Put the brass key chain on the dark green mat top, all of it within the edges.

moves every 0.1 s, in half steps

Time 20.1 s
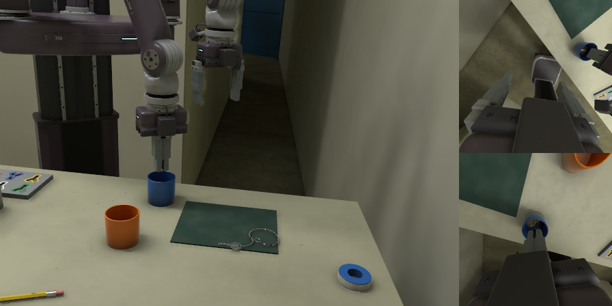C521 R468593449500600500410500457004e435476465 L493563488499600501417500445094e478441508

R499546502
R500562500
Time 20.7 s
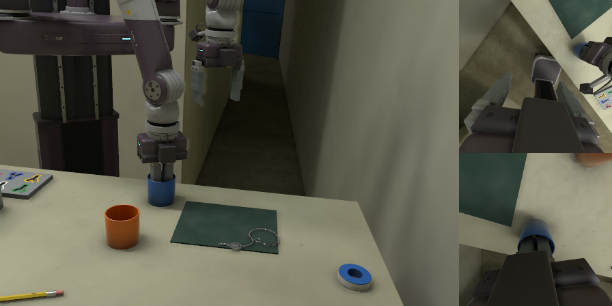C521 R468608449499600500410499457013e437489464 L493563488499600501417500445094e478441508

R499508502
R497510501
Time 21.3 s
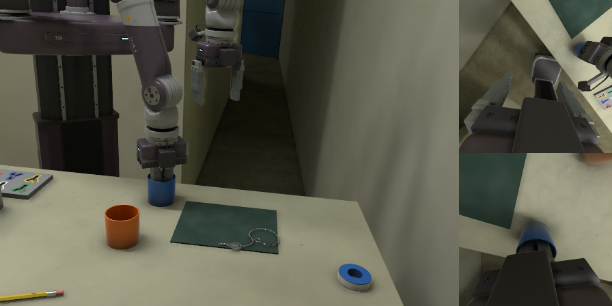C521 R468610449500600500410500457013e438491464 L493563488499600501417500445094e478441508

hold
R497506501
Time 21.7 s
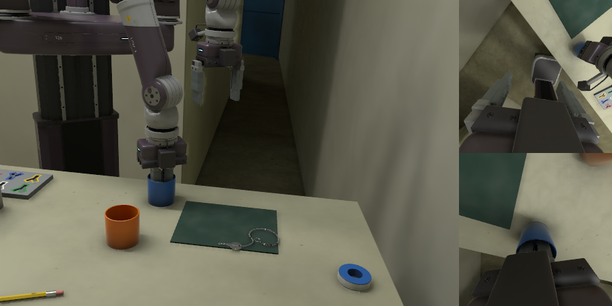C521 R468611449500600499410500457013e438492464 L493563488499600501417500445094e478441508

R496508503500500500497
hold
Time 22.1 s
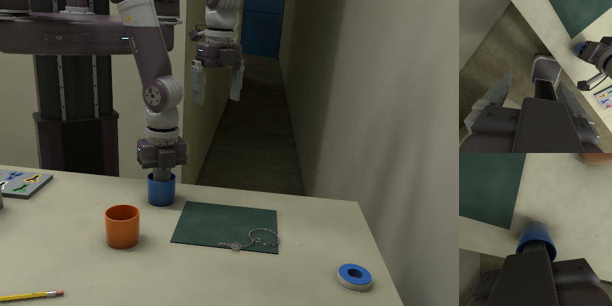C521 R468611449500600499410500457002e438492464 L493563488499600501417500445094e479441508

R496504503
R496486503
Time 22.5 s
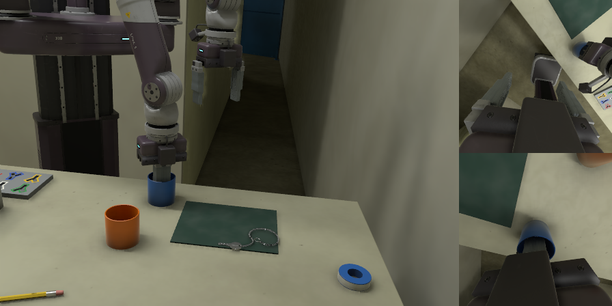C521 R468607449501600499410501457002e437488464 L494563488499600501417500445094e478441508

R496412503
R496400503
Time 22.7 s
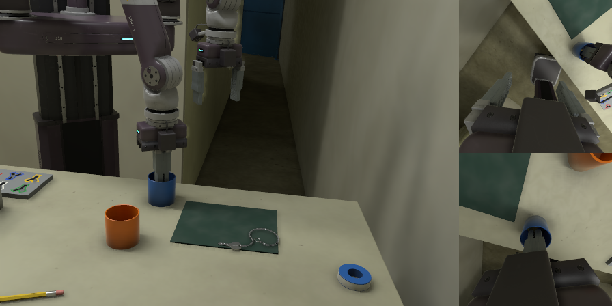C521 R468599449501600499410501457002e436480465 L493563488499600501417500445094e478441508

R496398503
R497412501
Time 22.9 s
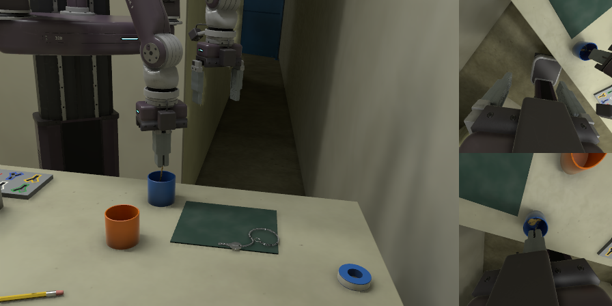C521 R468588450501600499410501457002e433471466 L493563488499600501417500445094e478441508

R499434502
R499464502
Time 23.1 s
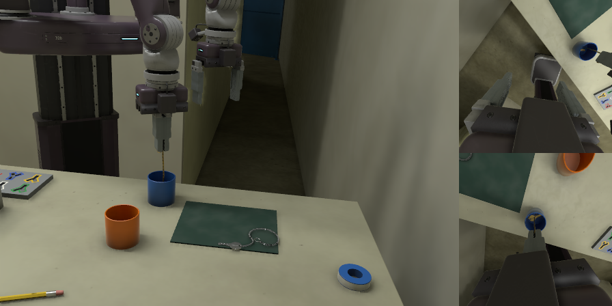C521 R468581450501600499410500457002e431466467 L493563488499600501417500445094e478441508

R497486501
hold
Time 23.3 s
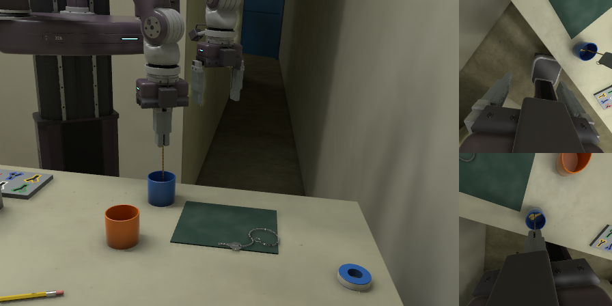C521 R468579450500600499410500457002e431465467 L493563488499600501417500445094e478441508

hold
hold
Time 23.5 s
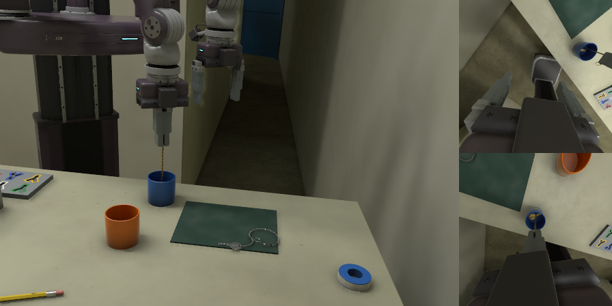C521 R468579450500600499410500457002e431465467 L493563488499600501417500445094e478441508

hold
hold
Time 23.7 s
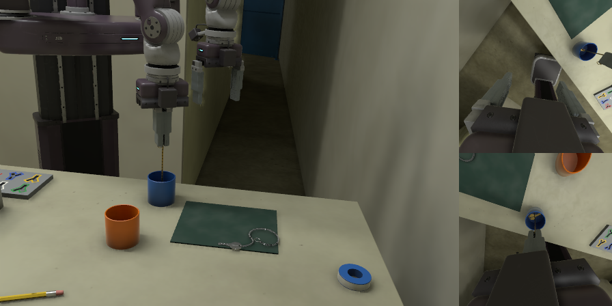C521 R468579450500600499410500457002e431465467 L493563488499600501417500445094e478441508

hold
hold
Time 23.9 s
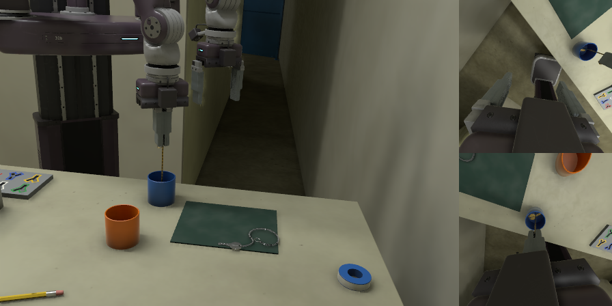C521 R468579450500600499410500457002e431465467 L493563488499600501417500445094e478441508

hold
hold
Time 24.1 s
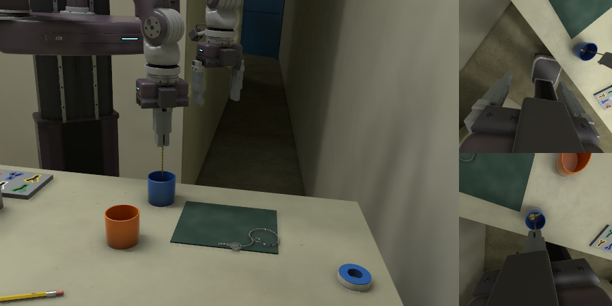C521 R468579450500600499410500457002e431465467 L493563488499600501417500445094e478441508

hold
hold
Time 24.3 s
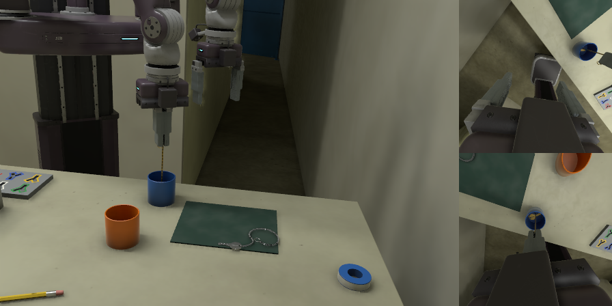C521 R468579450500600499410500457002e431465467 L493563488499600501417500445094e478441508

hold
hold
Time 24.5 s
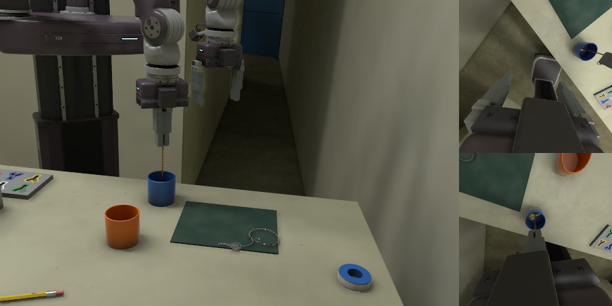C521 R468579450500600499410500457002e431465467 L493563488499600501417500445094e478441508

hold
hold
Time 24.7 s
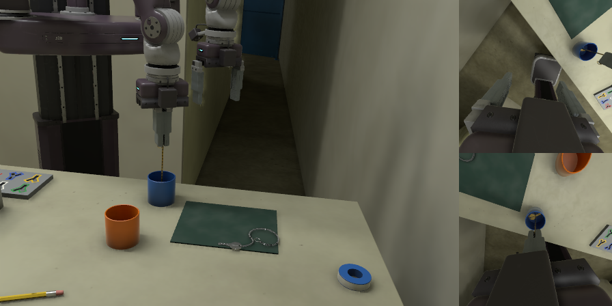C521 R468579450500600499410500457002e431465467 L493563488499600501417500445094e478441508

hold
hold
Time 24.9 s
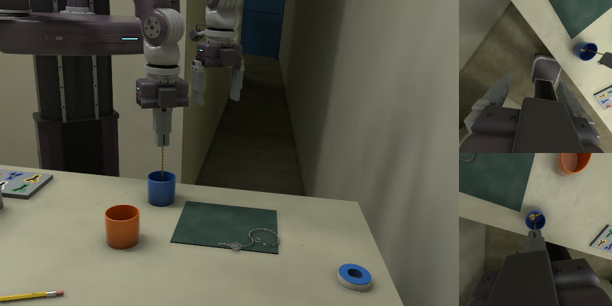C521 R468579450500600499410500457002e431465467 L493563488499600501417500445094e478441508

hold
hold
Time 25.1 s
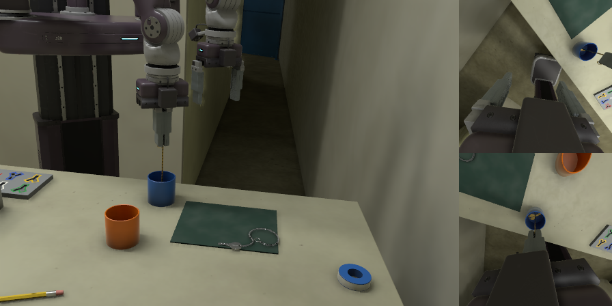C521 R468579450500600499410500457002e431465467 L493563488499600501417500445094e478441508

hold
hold
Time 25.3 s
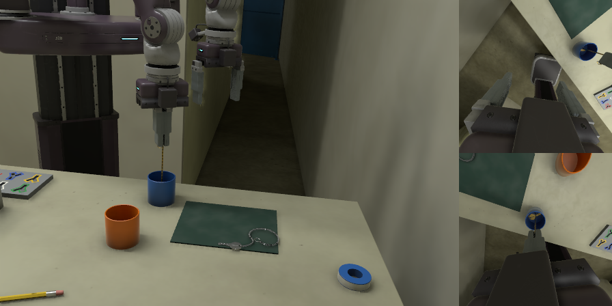C521 R468579450500600499410500457002e431465467 L493563488499600501417500445094e478441508

hold
hold
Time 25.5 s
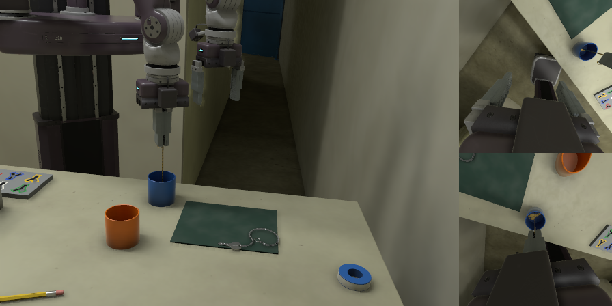C521 R468579450500600499410500457002e431465467 L493563488499600501417500445094e478441508

hold
hold
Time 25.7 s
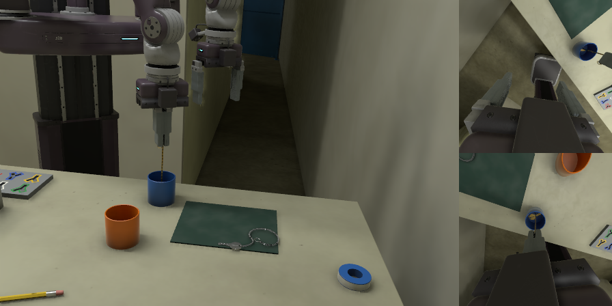C521 R468579450500600499410500457002e431465467 L493563488499600501417500445094e478441508

R497476501
R497450501501500498500
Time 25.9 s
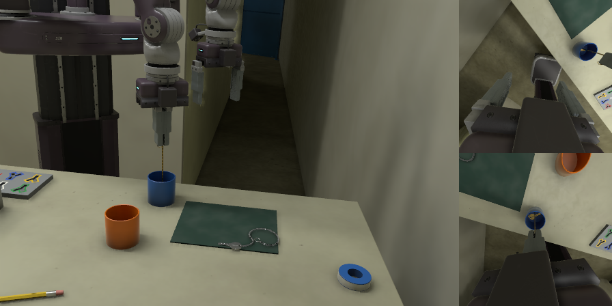C521 R468579450500600499410500457002e430463468 L493563488499600501417500445094e478441508

R497422501
R497404501501500498500
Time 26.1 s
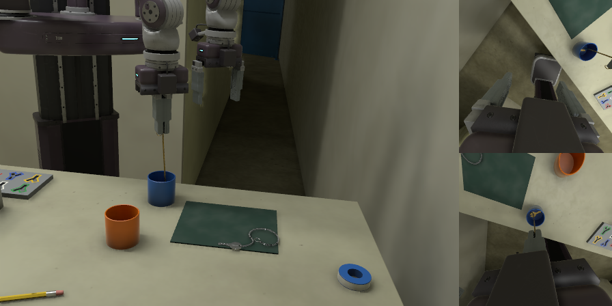C521 R468572450501600499410501457002e428458469 L493563488499600501417500445094e478441508

R497394501499500497500
R497394501499500497500
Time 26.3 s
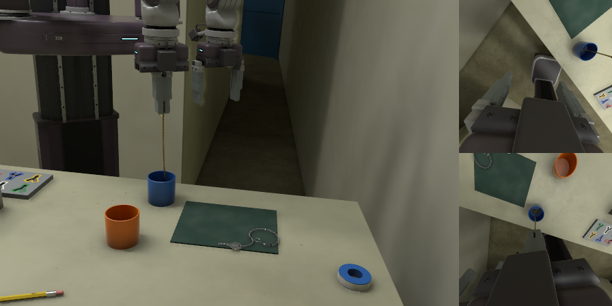C521 R468559450503600499410502457002e423450471 L493563488499600501417500445094e478441508

R504394497499500497500
R508398493499500497500
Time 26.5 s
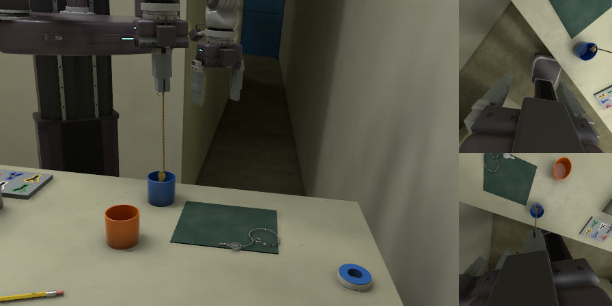C521 R468548449504600499410503457002e419444473 L493563488499600501417500445094e478441508

R521406482497500494500
R532424474497500494500
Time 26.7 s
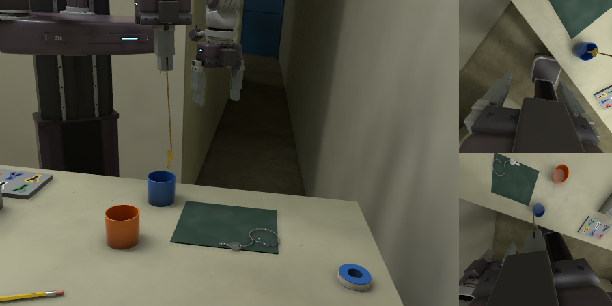C521 R470540448506600498410504457002e415440474 L493563488499600501417500445094e478441508

R546448466497500494500
R554472461495500493500
